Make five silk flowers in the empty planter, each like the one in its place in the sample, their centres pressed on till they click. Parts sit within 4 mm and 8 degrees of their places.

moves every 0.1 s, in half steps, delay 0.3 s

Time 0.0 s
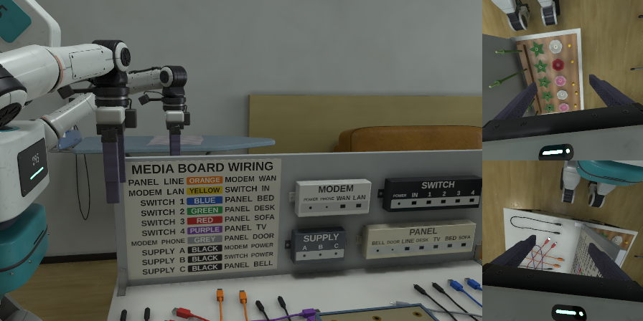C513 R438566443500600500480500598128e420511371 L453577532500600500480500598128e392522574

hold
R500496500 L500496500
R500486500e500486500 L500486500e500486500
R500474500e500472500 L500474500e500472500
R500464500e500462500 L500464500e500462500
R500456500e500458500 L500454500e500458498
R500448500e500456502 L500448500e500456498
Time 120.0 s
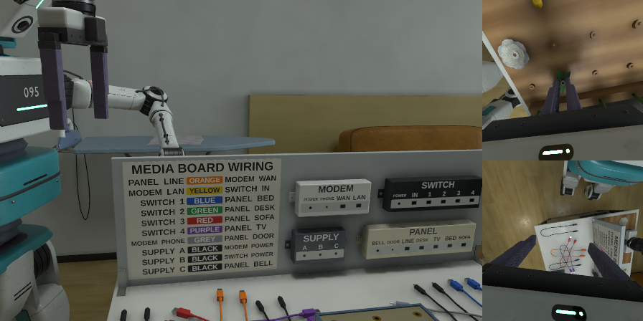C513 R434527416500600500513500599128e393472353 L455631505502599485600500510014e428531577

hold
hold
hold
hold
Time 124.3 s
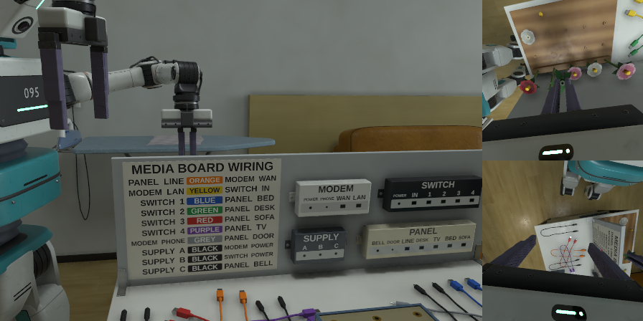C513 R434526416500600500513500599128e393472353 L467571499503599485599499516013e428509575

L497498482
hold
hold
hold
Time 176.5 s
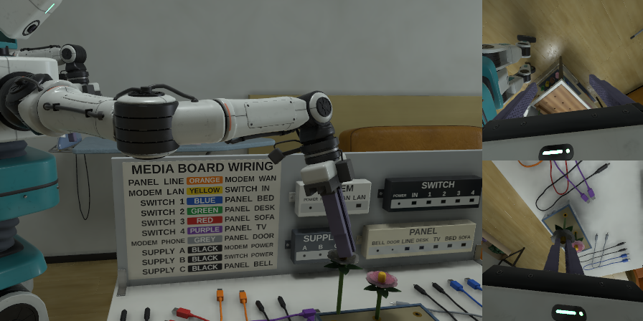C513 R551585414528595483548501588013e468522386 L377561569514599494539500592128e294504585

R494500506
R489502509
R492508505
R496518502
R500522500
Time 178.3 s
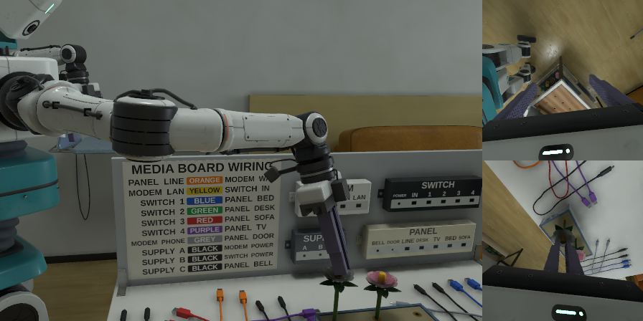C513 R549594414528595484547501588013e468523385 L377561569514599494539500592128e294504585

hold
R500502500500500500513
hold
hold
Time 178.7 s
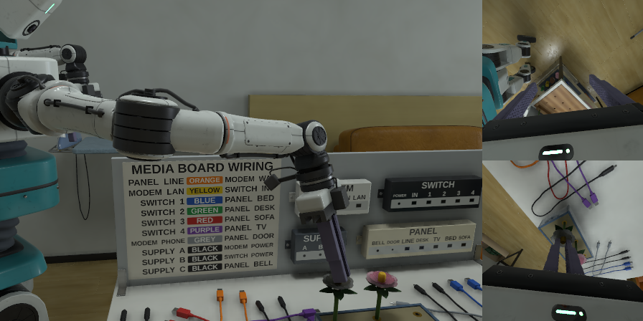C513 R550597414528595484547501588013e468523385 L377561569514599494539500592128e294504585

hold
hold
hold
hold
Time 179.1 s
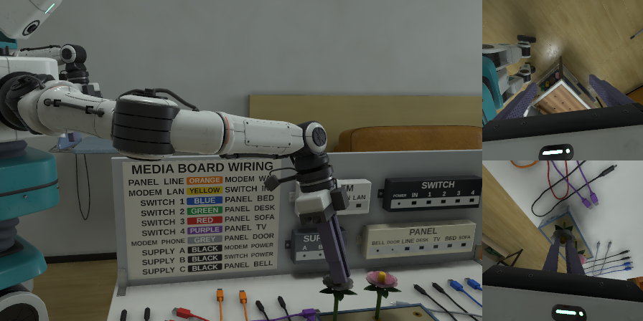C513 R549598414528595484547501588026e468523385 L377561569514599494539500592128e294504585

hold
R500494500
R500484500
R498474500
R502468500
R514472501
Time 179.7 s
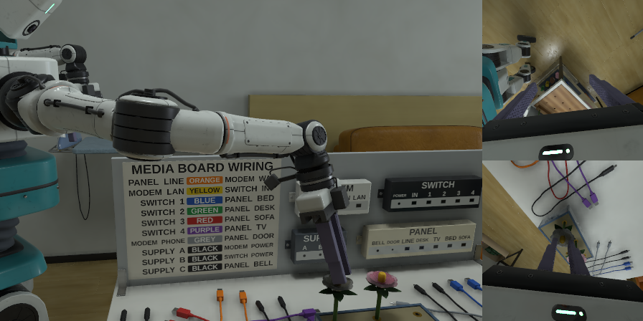C513 R550597414528595484547501588026e468523385 L377561569514599494539500592128e294504585

R532478504502500500500
R552486507504500500500
R563494510
R563502510504500498500e538480559
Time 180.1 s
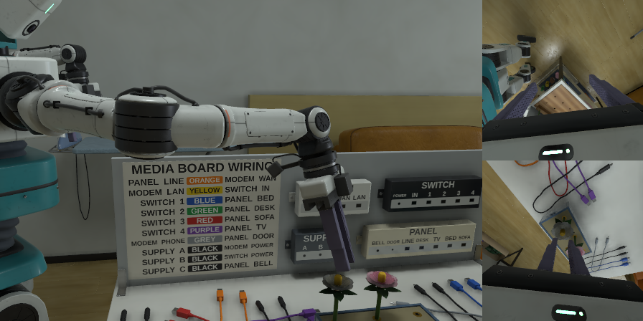C513 R552590415528595484547501588026e468523385 L377561569514599494539500592128e294504585

R555506510e532492556
R542510507502500498500
R530508506502500498500
R514506501
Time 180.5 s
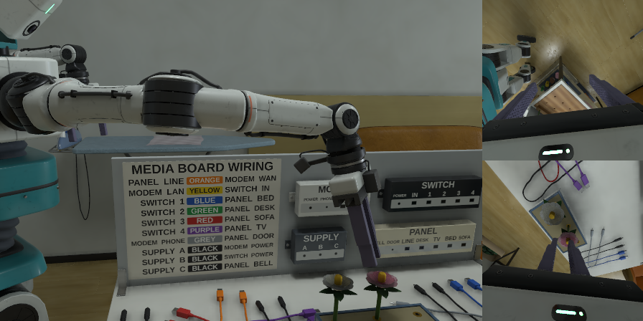C513 R565590417528595487547498588026e476517397 L377561569514599494539500592128e294504585

hold
R500500498
hold
hold
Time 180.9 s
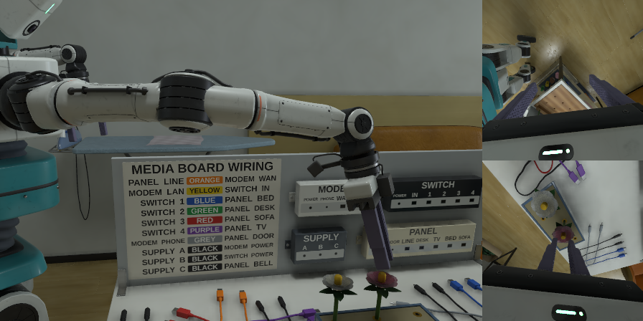C513 R570591418528595488547497588026e479516405 L377561569514599494539500592128e294504585

hold
R504500498
R508502499498500500500
R506514500
R502526500
R500530500
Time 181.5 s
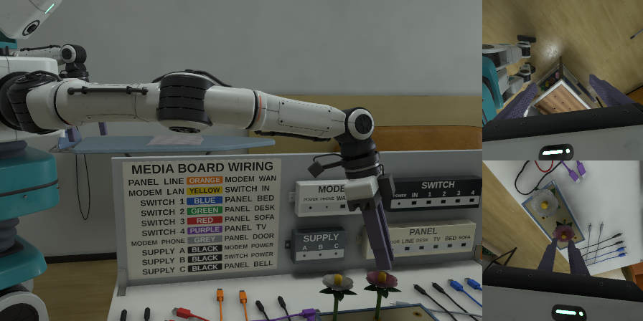C513 R571591417529595488547497588026e479516405 L377561569514599494539500592128e294504585

R500526500
R500514500
hold
hold
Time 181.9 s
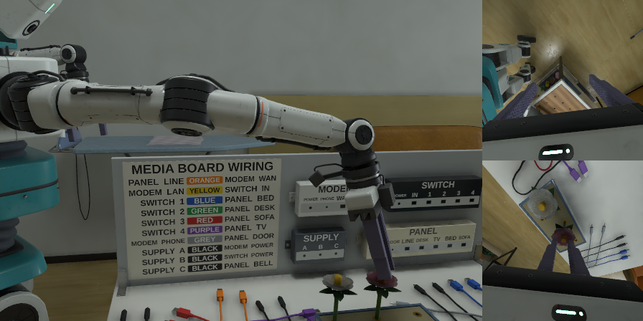C513 R571597417529595487547498588026e480518407 L377561569514599494539500592128e294504585

R500500500500500500497
R500500500500500500496
hold
hold
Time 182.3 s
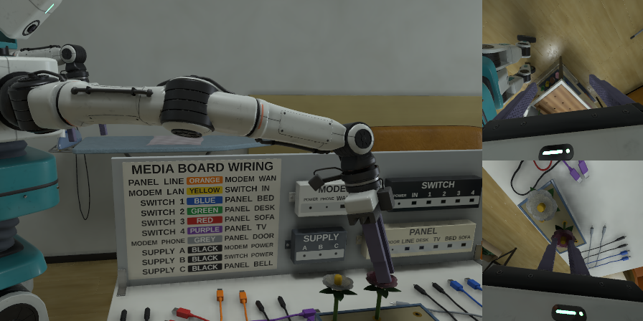C513 R571598417529595487547498588026e480518407 L377561569514599494539500592128e294504585

R500500500500500500497
hold
R500500500500500500497
hold
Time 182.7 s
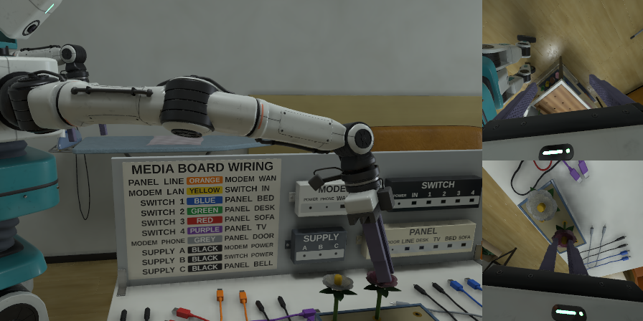C513 R571598417529595487547498588019e480518407 L377561569514599494539500592128e294504585

R500500500500500500497
hold
R500500500500500500497
hold
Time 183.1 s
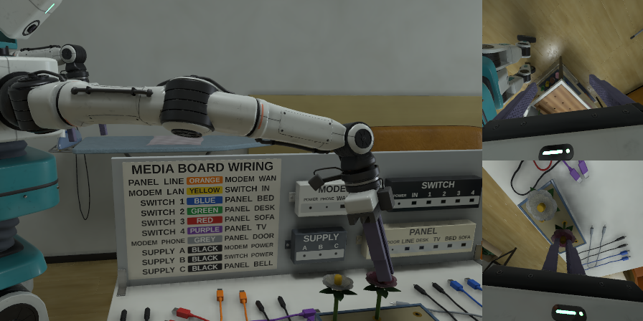C513 R571598417529595487547498588014e480518407 L377561569514599494539500592128e294504585

hold
R500498500498500500496
R500494502498500500509
R500494504496500500500
R500496504
hold
R500502502
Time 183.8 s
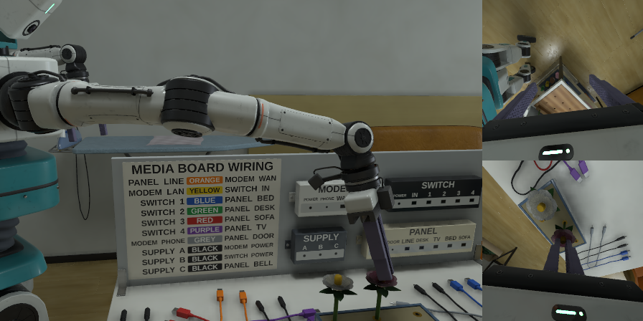C513 R571597417529595486547498588013e480518407 L377561569514599494539500592128e294504585

R500506500
R500506500
R500504500
R500502500500500500512
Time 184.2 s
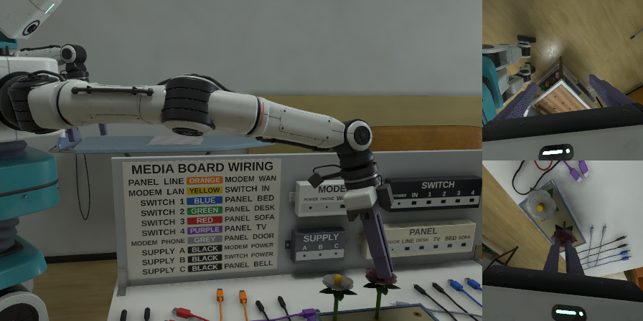C513 R571597418529595485547500588014e481518408 L377561569514599494539500592128e294504585

hold
hold
hold
R500494500
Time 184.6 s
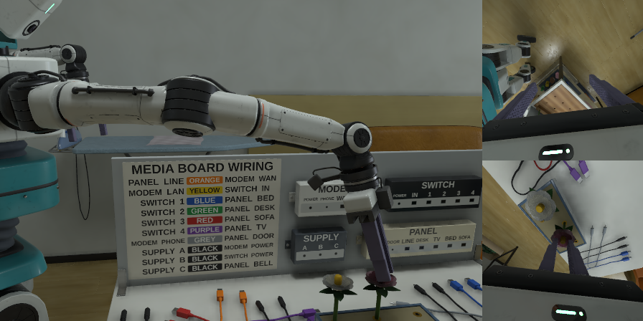C513 R571598418529595485547500588026e481518408 L377561569514599494539500592128e294504585

R500484500
R500474500
R498466504498500500500
R482460523494500500500
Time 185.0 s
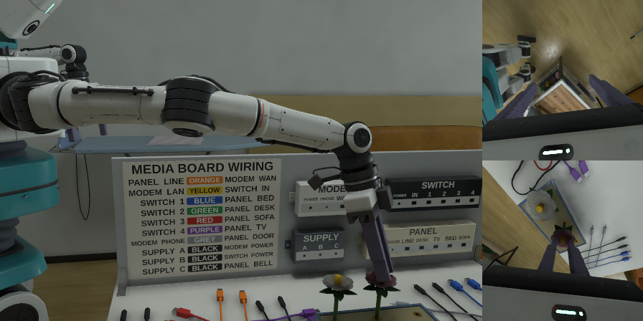C513 R571597418529595485547500588026e481518408 L377561569514599494539500592128e294504585

R465456542492500497500
R452448553492502495500
R446440559494502496500
R444438562496502496500
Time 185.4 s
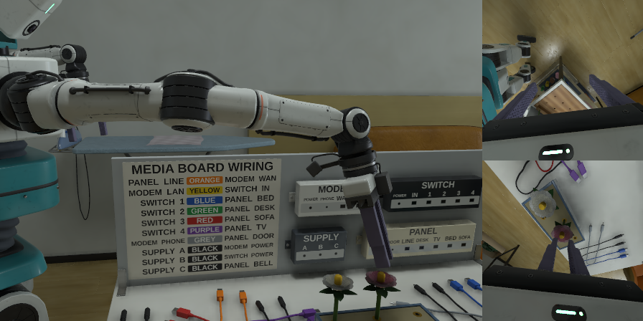C513 R569590420529594483547501588026e480516406 L377561569514599494539500592128e294504585

R444438562496504496500
R444438562
R442438564498502498500e503472514
R442438564498504498500e505468520
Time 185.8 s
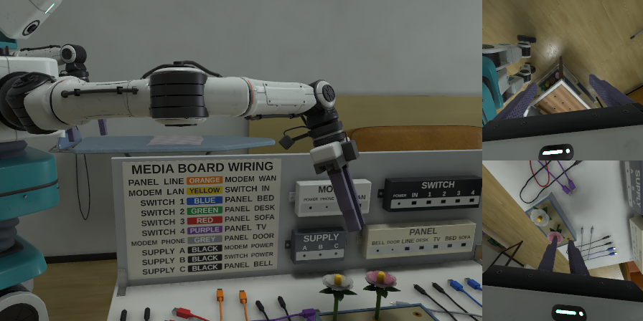C513 R558577433533592479548503588026e477513400 L377561569514599494539500592128e294504585

R442440564500504498500
R441444568500504498500
R439446568500504498500
R439448572502502498500
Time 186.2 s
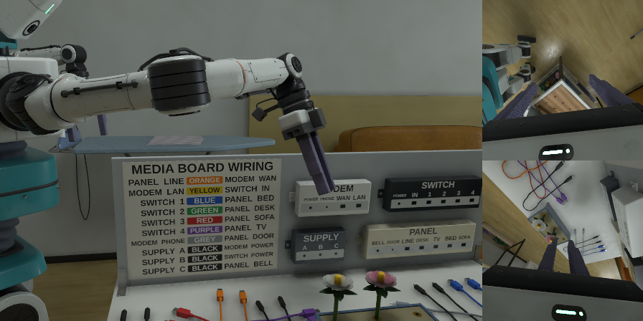C513 R545563447536590476551503586026e477508402 L377561569514599494539500592128e294504585

R439454574502502498500
R439462576502502498500e503460550
R439470580502502498500
R435482580504502496500
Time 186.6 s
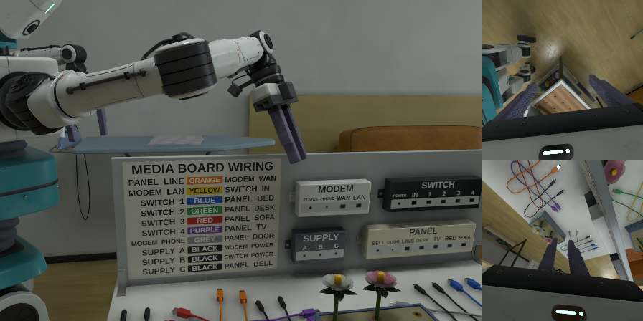C513 R532551462538590476553501585026e479502410 L377561569514599494539500592128e294504585

R431496578504504498500
R425508571504506498500e494468560
R420516565504508498500e488462555
R412524550502510498500e490474553
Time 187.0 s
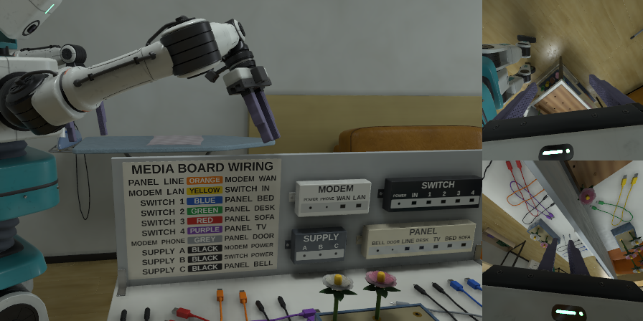C513 R518544480540589477554497584026e480494422 L377561569514599494539500592128e294504585

R407532536502512500500e493484552
R402534524502514500500e485474547
R399532511500518500500e481474547
R398532503498520500500e485484549
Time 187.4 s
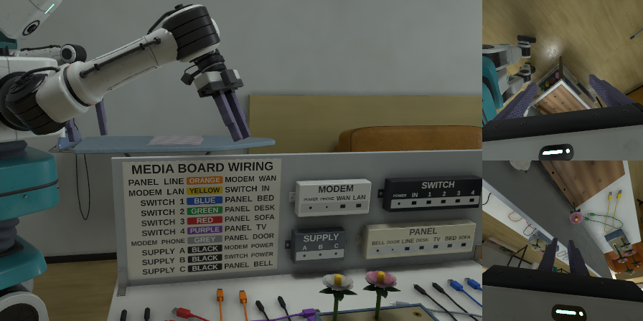C513 R500547494540588476559495581026e478488435 L377561569514599494539500592128e294504585

R398534497498520502500e487492549
R400536489496522502500e487496549
R401538485496524502500e484500553
R403542482496524502500e482502555
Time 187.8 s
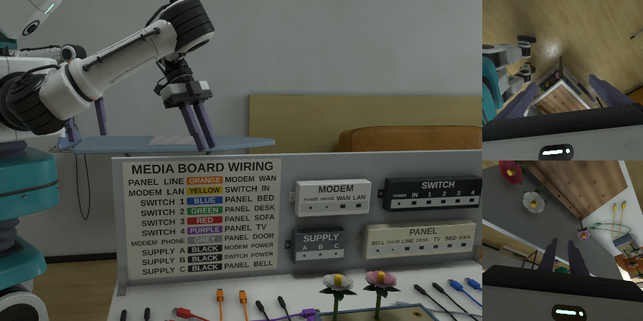C513 R478554497538588471569494572026e474483446 L377561569514599494539500592128e294504585

R407548476494524502500
R416558470490524499500
R428564469490522499500
R450560471490518499500
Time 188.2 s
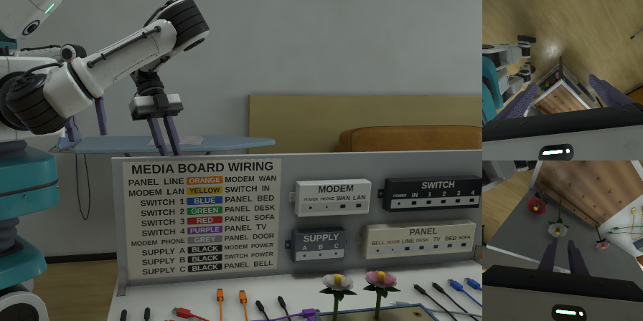C513 R456563494533587462580496560026e471482458 L377561569514599494539500592128e294504585

R472552474492516499500
R485540483494510500500
R495524490496506500500
R498510496
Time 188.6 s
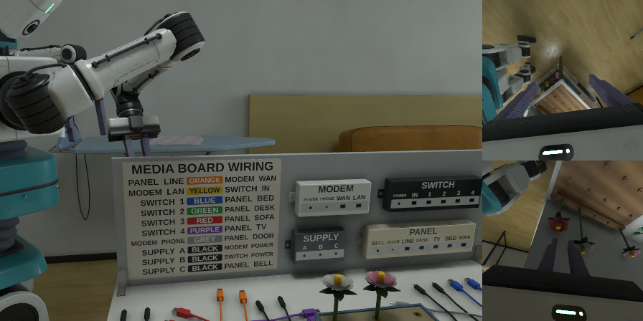C513 R441575488527583452588498547026e468488471 L377561569514599494539500592128e294504585

hold
hold
R502500496
R505504492
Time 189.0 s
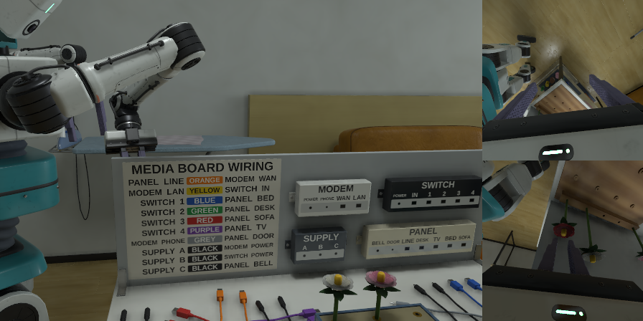C513 R438582485524581446591500541026e468492474 L377561569514599494539500592128e294504585

R505516492
R502526496
R500528500e497508510
R500524502
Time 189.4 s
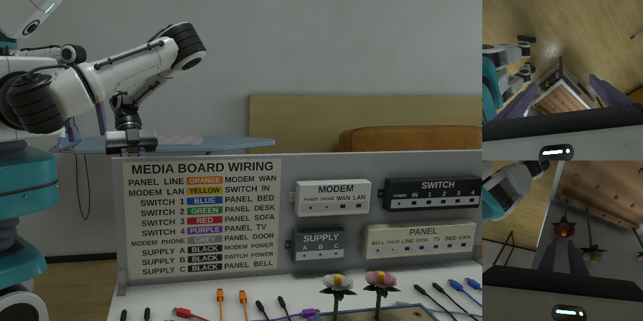C513 R438582484524581446591500541026e468492473 L377561569514599494539500592128e294504585

R500514502
hold
hold
R500500500500500500474
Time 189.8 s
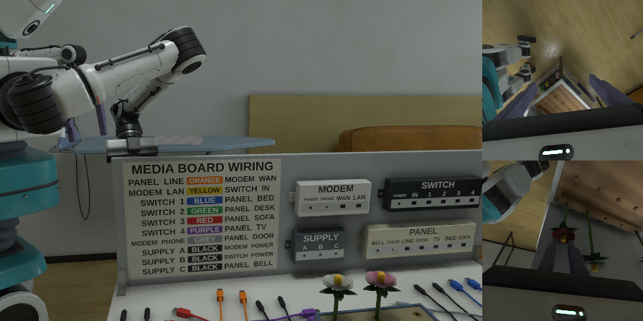C513 R439588483524581446591500541026e468494475 L377561569514599494539500592128e294504585

hold
hold
hold
R500498500
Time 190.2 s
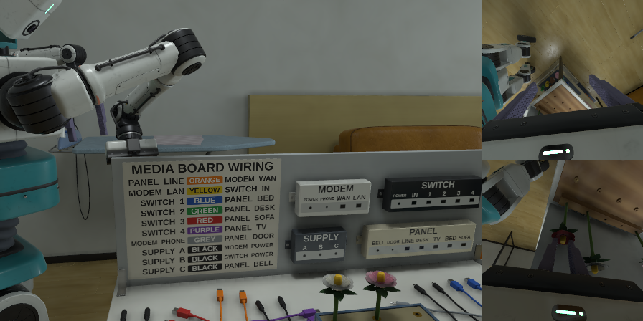C513 R439589484524581446591500541024e468495475 L377561569514599494539500592128e294504585

R500484500
R500468500
R500460500
R500456500
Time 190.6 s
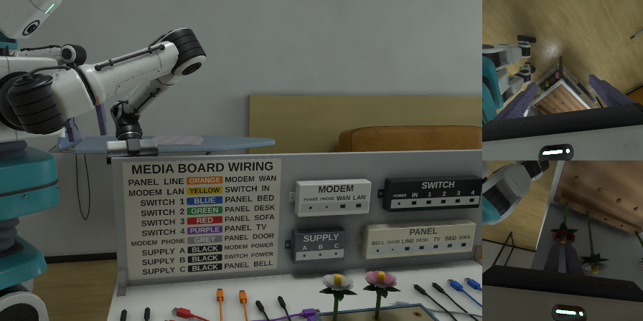C513 R439588484524581446591500541013e468495475 L377561569514599494539500592128e294504585

R497456510
R497462522
R496472526
R497482522
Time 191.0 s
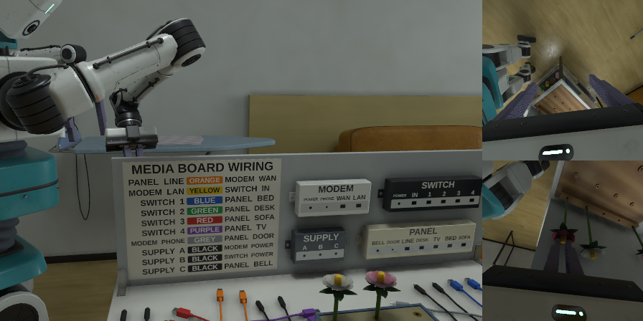C513 R439579484524581447591500541013e468490472 L377561569514599494539500592128e294504585

R497490512
hold
hold
hold
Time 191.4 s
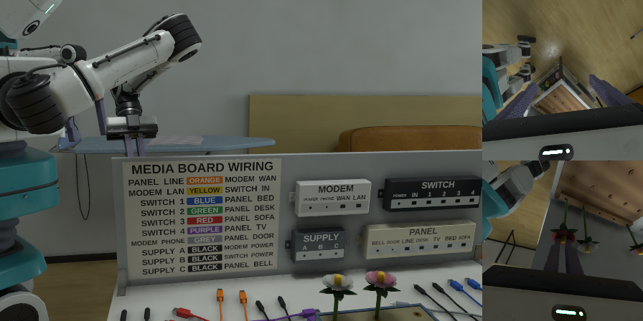C513 R438573489524581446591500541013e466488473 L377561569514599494539500592128e294504585

R501486512506492502500
R502468526512484507500
R516448537514478507500
R533434540512472507500e498464466
R550424537508472507500e489450457
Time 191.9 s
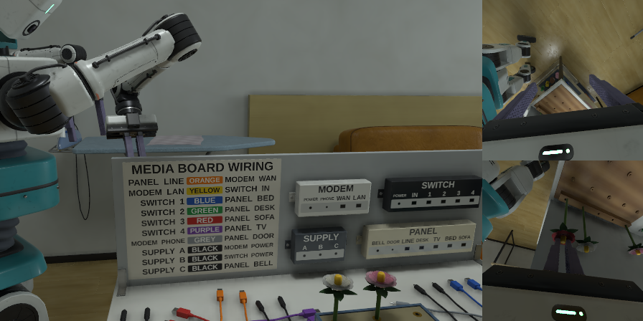C513 R438573489525581447591500542013e466487473 L377561569514599494539500592128e294504585

R562420532504474502500e481444457
R569420525500476500500e483454459
R573420517496476498500e482460463
R577422511496478496500e482464467
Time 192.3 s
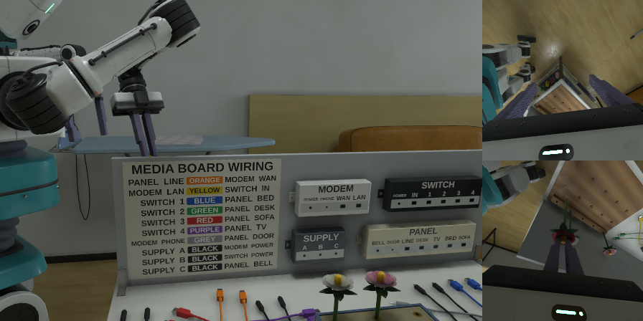C513 R445558498529587461580500560013e465478465 L377561569514599494539500592128e294504585

R578422507494480494500e486472469
R578422501494480494500e482470473
R580424497493482491500e484474473
R581424493493484491500e494486476
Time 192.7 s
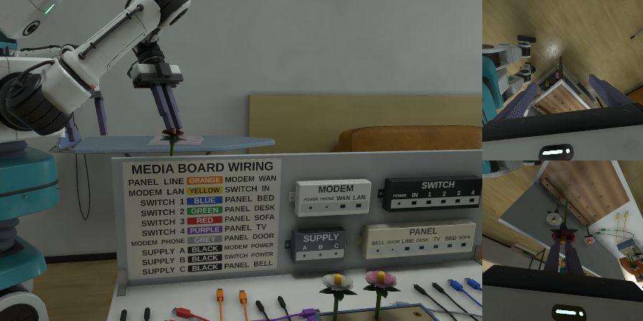C513 R461540503536587466568501573013e461469456 L377561569514599494539500592128e294504585

R583426489493484489500e500494476
R583428483493484489500e500494474
R584430480493484489500e500494474
R584434476495486492500
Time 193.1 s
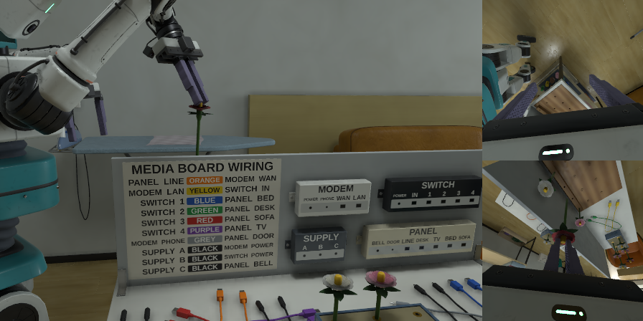C513 R478523502544583467558502582013e459465450 L377561569514599494539500592128e294504585

R584438470497486492500
R587450462496488494500
R587462454498488496500
R588484446498490498500
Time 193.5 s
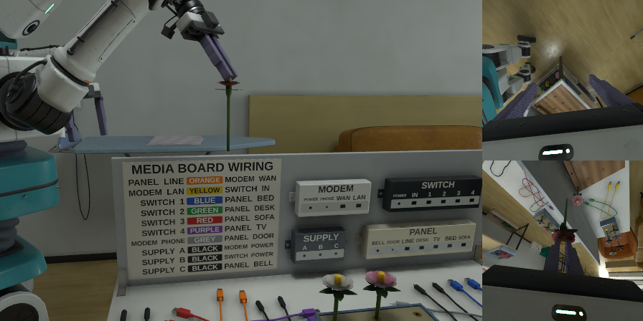C513 R495509498552579469549502587013e459464444 L377561569514599494539500592128e294504585

R586504442500490500500
R584522441502490502500
R578538441502492502500
R574550443502492502500
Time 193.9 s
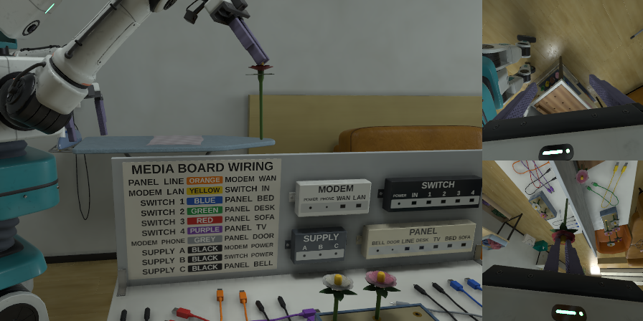C513 R517499487557577473540503592013e463466435 L377561569514599494539500592128e294504585

R572556447502492504500e531556452
R570560448502492506500e529558458
R569564450502492504500e525560462
R567564452502490504500e520560463
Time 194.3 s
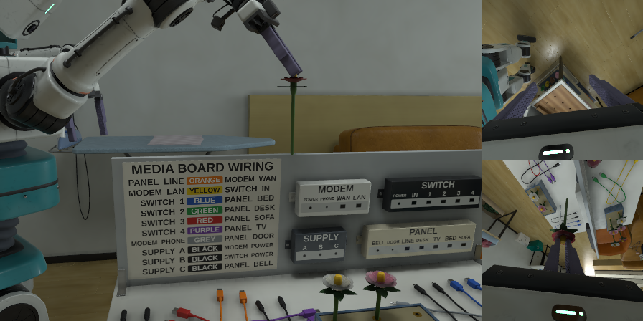C513 R534507474557579478534502594013e469475422 L377561569514599494539500592128e294504585

R565566452502490504500e516554467
R565568452502490502500e514554471
R565570452500492502500
R565570452500492502500
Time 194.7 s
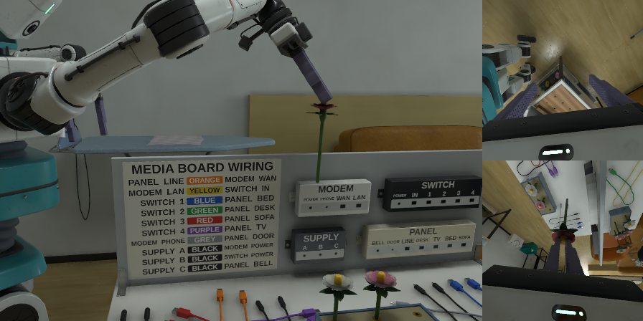C513 R550521463555582483527502596013e475488413 L377561569514599494539500592128e294505585

R563568454502490502500
R561570452502490502500
R561570450502492500500
R563570450502492498500
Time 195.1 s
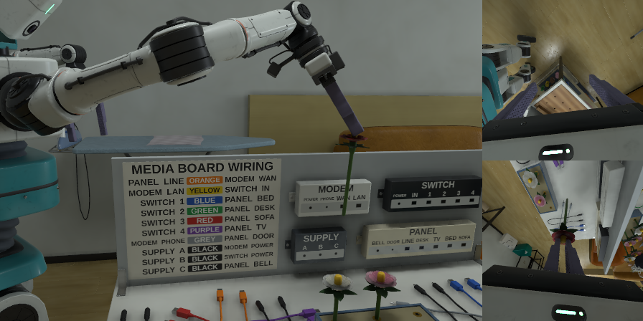C513 R565537452553583487520503598013e478499409 L377561569514599494539500592128e294505585

R561568450502492498500
R558566448502492498500
R556562446500492496500
R547552449501494492500
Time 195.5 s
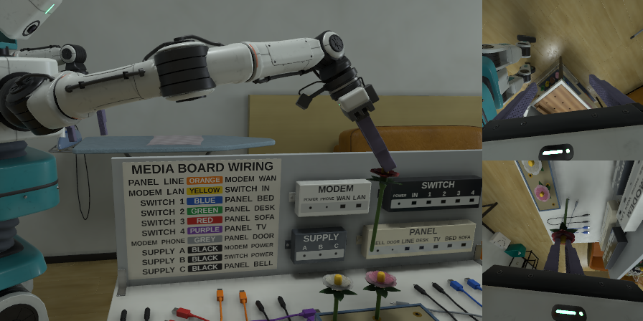C513 R579553440553584491514502599013e479505408 L377561569514599494539500592128e294505585

R537540456503496490500
R524526466503498492500
R514514477500498494500
hold
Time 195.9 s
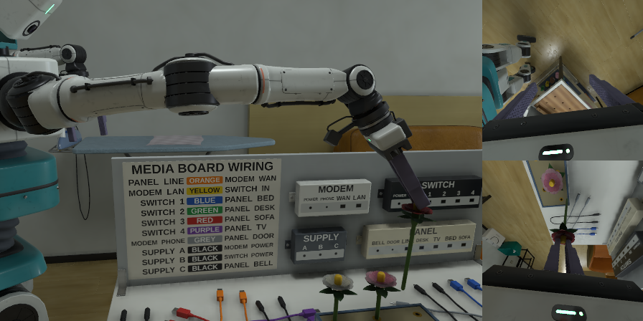C513 R590566428556583495508501600013e481511410 L377561569514599494539500592128e294505585

R500500498
hold
hold
R496514502502500500500
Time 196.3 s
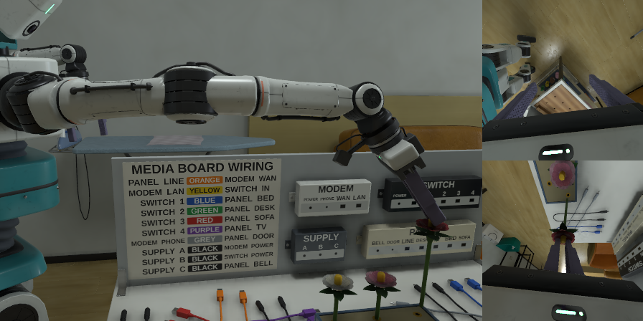C513 R594570422559580496506500600013e481514409 L377561569514599494539500592128e294505585

R494526504
R496526502
R498520500
R498518500
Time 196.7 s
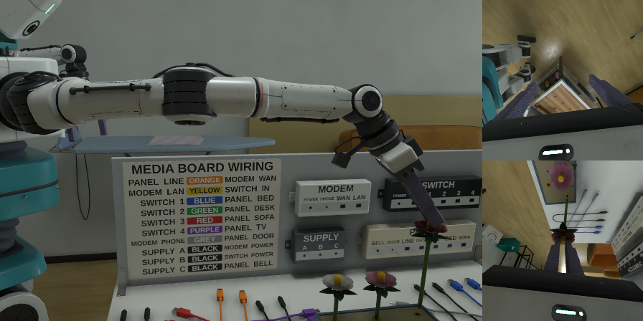C513 R593572423559580497507499600013e480514408 L377561569514599494539500592128e294505585

R500514500
R500508500
hold
R500500500
